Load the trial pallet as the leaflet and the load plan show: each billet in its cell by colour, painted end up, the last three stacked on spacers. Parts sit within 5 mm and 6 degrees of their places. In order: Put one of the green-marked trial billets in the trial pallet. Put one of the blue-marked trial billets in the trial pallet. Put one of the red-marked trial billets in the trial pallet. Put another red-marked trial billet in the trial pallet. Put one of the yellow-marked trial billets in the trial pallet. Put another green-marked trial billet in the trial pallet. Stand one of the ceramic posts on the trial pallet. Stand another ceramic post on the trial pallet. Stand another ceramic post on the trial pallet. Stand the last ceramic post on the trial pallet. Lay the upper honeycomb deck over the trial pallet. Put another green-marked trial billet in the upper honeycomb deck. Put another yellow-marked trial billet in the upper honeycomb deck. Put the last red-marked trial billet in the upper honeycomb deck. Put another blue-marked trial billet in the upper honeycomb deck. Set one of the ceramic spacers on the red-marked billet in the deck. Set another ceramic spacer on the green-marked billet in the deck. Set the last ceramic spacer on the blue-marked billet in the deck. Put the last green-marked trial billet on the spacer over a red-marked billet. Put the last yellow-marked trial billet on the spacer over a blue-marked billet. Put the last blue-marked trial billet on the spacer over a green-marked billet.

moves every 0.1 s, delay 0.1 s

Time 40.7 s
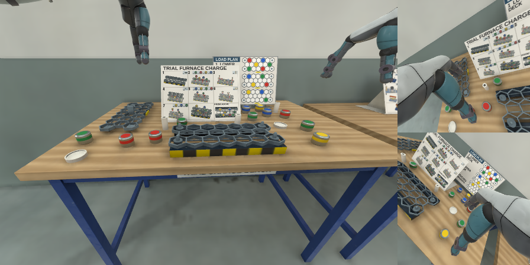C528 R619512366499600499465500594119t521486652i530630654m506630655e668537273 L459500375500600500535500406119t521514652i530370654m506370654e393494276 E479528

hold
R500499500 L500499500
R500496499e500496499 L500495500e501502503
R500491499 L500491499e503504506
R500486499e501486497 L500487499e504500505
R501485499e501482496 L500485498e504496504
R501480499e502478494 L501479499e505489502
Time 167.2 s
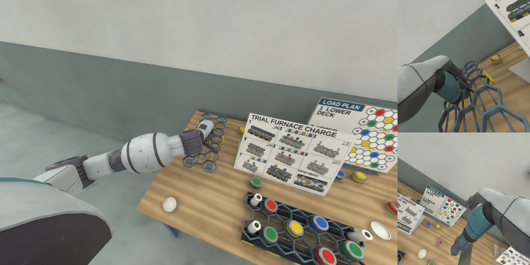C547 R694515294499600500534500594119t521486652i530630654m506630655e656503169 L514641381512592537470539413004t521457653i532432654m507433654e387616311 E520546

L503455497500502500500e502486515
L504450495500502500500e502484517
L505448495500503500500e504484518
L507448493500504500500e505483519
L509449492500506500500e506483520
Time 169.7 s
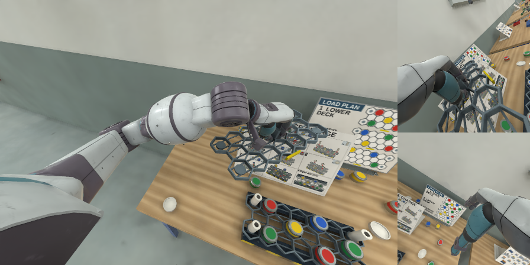C547 R694516295499600500534501594119t521486652i530630654m506630655e656503169 L569588325536592514413539469004t521457653i532432654m507433654e429604341 E520546

L525507462499514500500e523507500
L524508462499514500500e522507499
L522509462500514499500e521507498
L521510463500513499500e520507498
L519512464500514500500e519507498
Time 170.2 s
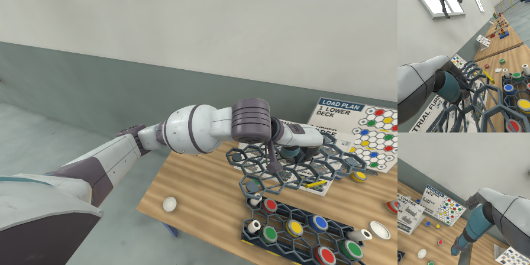C547 R694516295499600500534500594119t521486652i530630654m506630655e656504170 L580594308538592506409539488004t521457653i532432654m507433654e441608339 E520546

L519512466500514500500e518505498
L517514468499514500500e515505498
L515515468499514500500e514504498
L513517470499514500500e512504498
L513518470500513499500e512504498
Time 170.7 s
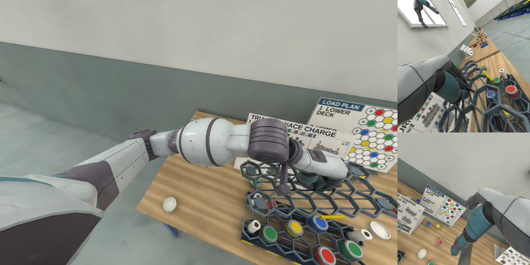C547 R694516295499600500534500594119t521486652i530630654m506630655e656503169 L589604291538592496408538510004t521457653i532432654m507433654e449611337 E520546

L512521471500513499500e511505497
L510523472500513500500e510505497
L507525476499511500500e507506496
L505525479499509500500e505506495
L503524484500507500500e502506495
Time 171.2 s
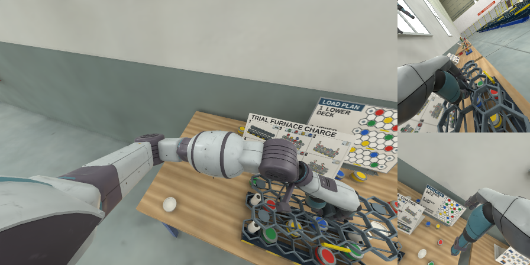C547 R694516295499600500534500594119t521486652i530630654m506630655e655504169 L595618277537592488413539529004t521457653i532432654m507433654e453615335 E520546

L501521489500505500500e500505496
L500516494500503500500e498504497
L499512496499502500500e497504498
L499506498e498501499
L498505499e498501499
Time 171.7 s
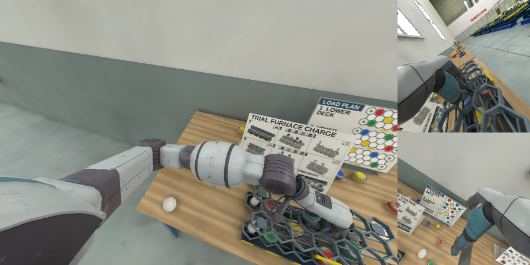C547 R694516295499600500534500594119t521486652i530630654m506630655e656504169 L597629272537592485415540535004t521457653i532432654m507433654e453618332 E520546

L498500500e499500500
L498496500e500498501
Le501497502
hold
hold
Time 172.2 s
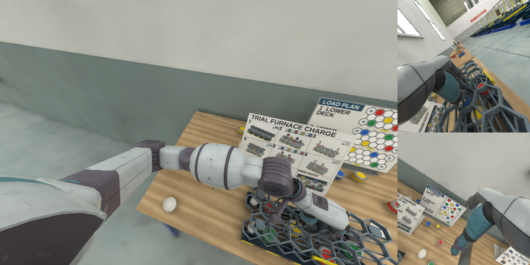C547 R694516295499600500534500594119t521486652i530630654m506630655e656504169 L597631272536592485415540535004t521457653i532432654m507433654e452619332 E520546

hold
L499494500501501500500
L498493501
hold
hold
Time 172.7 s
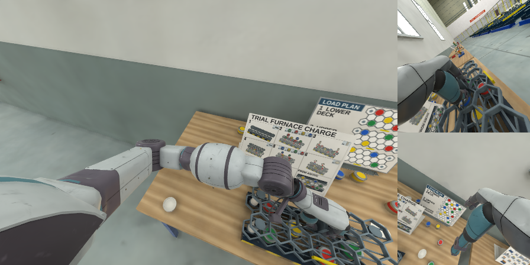C547 R694516295499600500534500594119t521486652i530630654m506630655e656504169 L596631272536592485415539536004t521457653i532432654m507433654e452618333 E520546

hold
L498496500
L498498499
L498501499
L498503500
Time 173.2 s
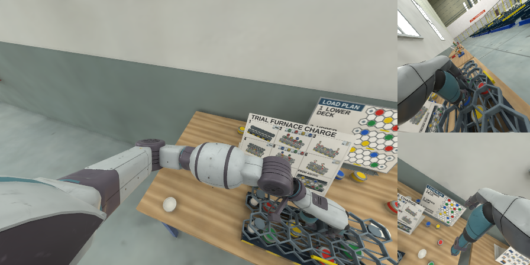C547 R694516295499600500534500594119t521486652i530630654m506630655e656504169 L596632272536592485415539536004t521457653i532432654m507433654e452618332 E520546

L498503501
L499502500
L499501499
L499500499
L498500500
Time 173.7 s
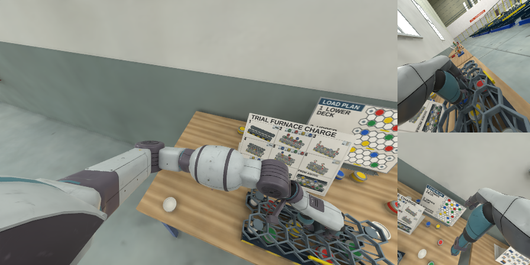C547 R694516295499600500534500594119t521486652i530630654m506630655e656504169 L596636272536592485415539536004t521457653i532432654m507433654e451620331 E520546

L498499500
L498500500
L498499499501500499500
L498499499
L498498499502500499500
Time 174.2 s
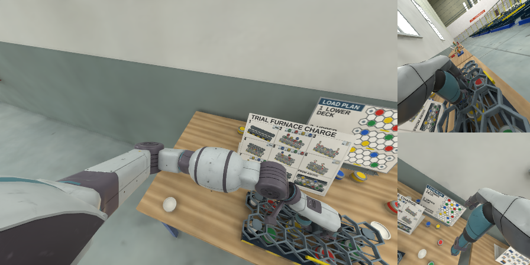C547 R694516295499600500534500594119t521486652i530630654m506630655e656504169 L596638272537592486416540536004t521457653i532432654m507433654e450621330 E520546

L499498500
L499498500
hold
hold
L500503500t502484495i500507498m500507497
Lt500499500i500501500m500501500
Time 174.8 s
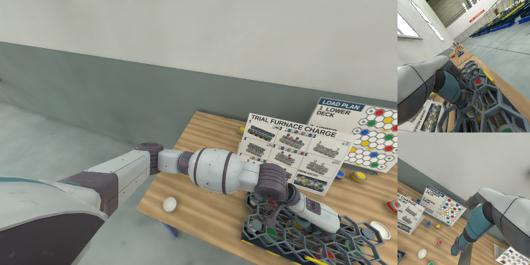C546 R694516295499600500534500594119t521486652i530630654m506630655e656504170 L597639272538592487416540537005t521457653i532431654m507433654e450621330 E520546

Lt500501500i500499500m500499500
hold
Lt500500499i500499500m500499500
Lt500501500i500499500m500499500
Lt500504500i500495500m500494500
Lt500508500i500489500m500487500
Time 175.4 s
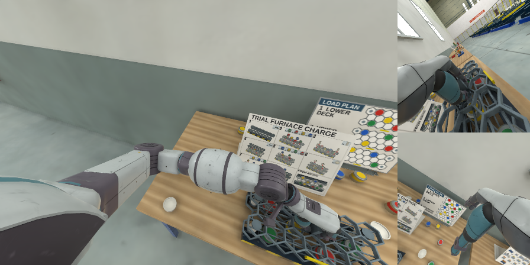C546 R694516295499600500534500594119t521486652i530630654m506630655e656504170 L597639272538592487416540537011t521461653i532429654m507430654e450621330 E520546

Li501487500m501485501
Lt501503500i501493500m502491500
Li501499500m502499500
Lm501502500
Lt500499500
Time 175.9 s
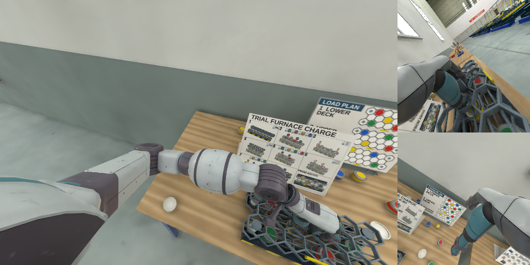C546 R694516295499600500534500594119t521486652i530630654m506630655e656504170 L596639272537592487416540537028t521466653i533418654m509418654e450621330 E520546

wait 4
L500500500
hold
hold
L500493500
L500483500
L501467500
L500456500t500503500i500497500m500497500
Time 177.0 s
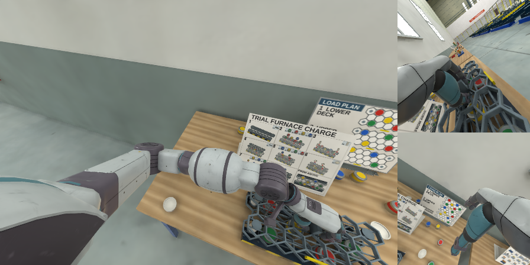C546 R694515295499600500534500594119t521486652i530630654m506630655e656504170 L596633272538592487416540537026t521466653i533419654m509419654e452619331 E520546

L499452503500497501500t500507500i500493500m500494500
L498455507500492502500t500510500i500490500m500491500
L496468511501486504500t501511500i500489500m500489500
L494480515501482505500t501511500i500490500m500489500
L492493519501481506500t500510500i500490500m500489500
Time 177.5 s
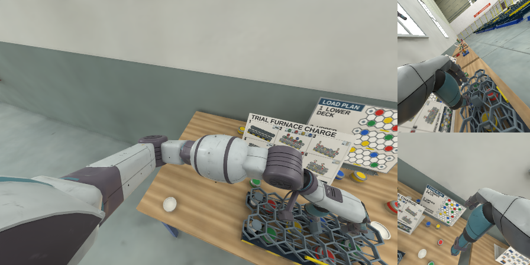C546 R694516295499600500534500594119t521486652i530630654m506630655e656504170 L595615276535593492410536525049t521477653i533407654m509407654e457615334 E520546

L490499523501481506500m500493500
L487505528501481507500
L484509533501481508500e492499502
L481514540500484509500
L478519546500488509500
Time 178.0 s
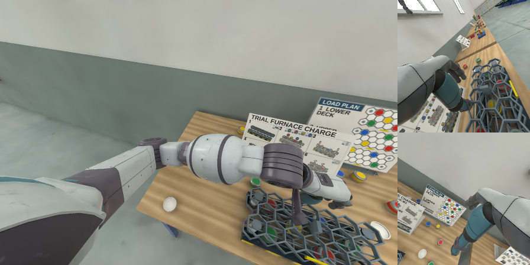C546 R694515295499600500534500594119t521486652i530630654m506630655e656504170 L589616289525597502403525495066t521485653i533399654m509399654e454616334 E520546

L475523549499495510500
L474525549499503510500
L475526546499510510500
L477529541499515510500
L480534533499518509500
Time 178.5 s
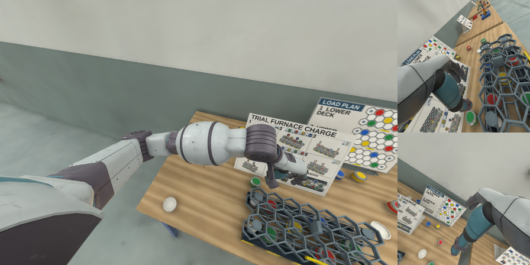C546 R694515294499600500534500594119t521486652i530630654m506630655e656504169 L576628312509600501400509496066t521485653i533399654m509399654e437608339 E520546

L484537527500518507500
L488541518500514504500
L493540510500510502500
L496532504500505501500
L499521501
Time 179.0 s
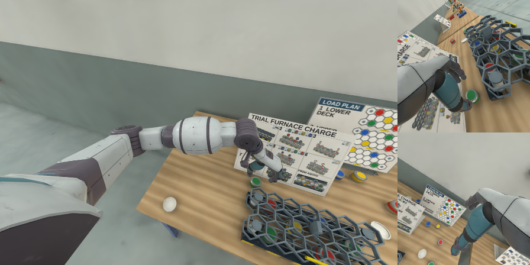C546 R694515294499600500534500594119t521486652i530630654m506630655e656504169 L569647323500600500402500521066t521485653i533399654m509399654e432607339 E520546

L500510501
hold
L500500500
hold
hold
L500506500
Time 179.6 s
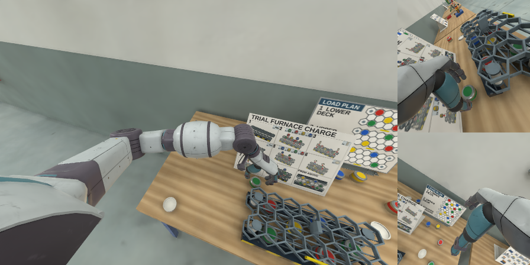C546 R694515294499600500534500594119t521486652i530630654m506630655e656504169 L569651323500600500402500521066t521485653i533399654m509399654e431608338 E520546

L500513500t500496500i500502500m500502500
L500518499t500493500i500505500m500505500e499504497
L500518500
L500515501t500496500i500505500m500505500
L499511500t500497500i500504500m500505500
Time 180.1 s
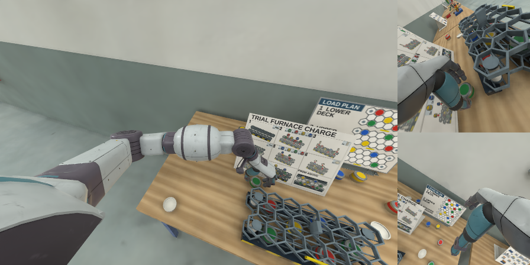C546 R694515295499600500534500594119t521486652i530630654m506630655e656504169 L569659323500600500402500521054t521479653i533404654m509404654e431611337 E520546

L500505500t500497500i500504500m500505500
Lt500497500i500504500m500505500
Lt500496500i500504500m500505500
Li500504500m500499500
Lt500501500i500499500m500499500
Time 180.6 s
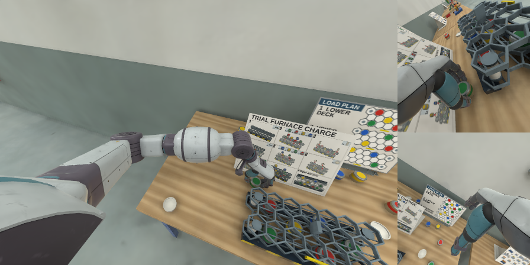C546 R694515295499600500534500594119t521486652i530630654m506630655e656504170 L569660323500600500402500521046t521475653i533409654m509408654e431611336 E520546

Lt501492499i500503500m500505499
Lt501482497i499508499m500510498
Lt502475494i499512498m499513496
hold
L500496500t502475494i499513497m500514496
L500490500m500514496
L502477500
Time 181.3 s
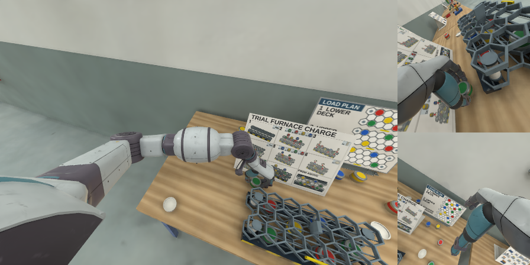C546 R694515294499600500534500594119t521486652i530630654m506630655e656504169 L569660323500600500402500521042t521472653i534411654m509410654e431611336 E520546

L504462500
L509449498500501500500
L516446494
L526449488500502500500
L533456481500503500500
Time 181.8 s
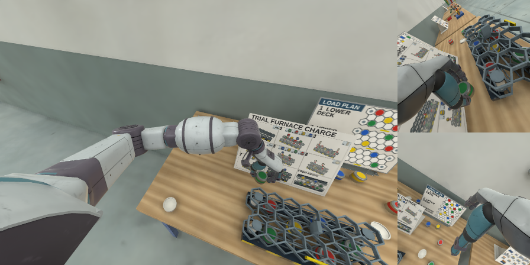C546 R694515294499600500534500594119t521486652i530630654m506630655e656503169 L573639322500600500402500522042t521473653i534411654m509411654e439603342 E520546

L536463474500503501500e547485510
L537468469500503500500e549487506
L537473464500503500500e549490502
L536477460500503499500e549494498
L536480458500503499500e550494495
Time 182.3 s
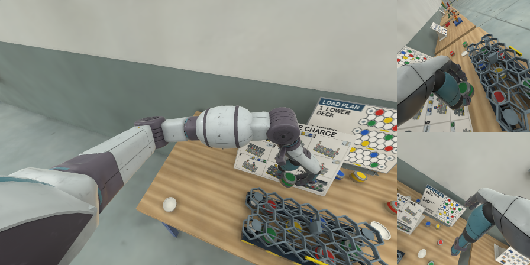C547 R694515295499600500534500594119t521486652i530630654m506630655e656503169 L593622305500600500404500528042t521473653i534411654m509411654e463598345 E520546

L536485457500503500500e550496492
L536490457500503500500e549497489
L535497456500503499500e545500486
L530508462500503499500
L522517472
